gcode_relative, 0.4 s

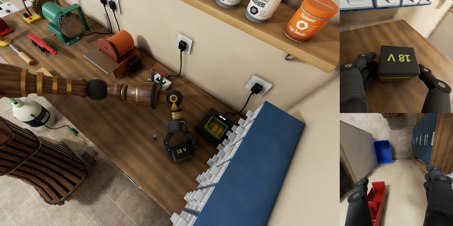R 665 30 360, 0 0 -100, 0 100 0, 126, tips 0 -75 145, 23 74 147, 0 74 147, -23 74 147. L 681 554 44, 62 -54 -56, -61 -79 9, 91, tips 0 56 145, 23 -53 147, 0 -53 147, -23 -54 147. Camera 731 338 751, -25 41 -88, 78 62 7

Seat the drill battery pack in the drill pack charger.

T2 G91 G1 X-7.7 Y4.4 Z12.3 A0.0 B0.0 C0.0 S92.1
T2 M100 (thumb) 0.0 -2.1 0.2
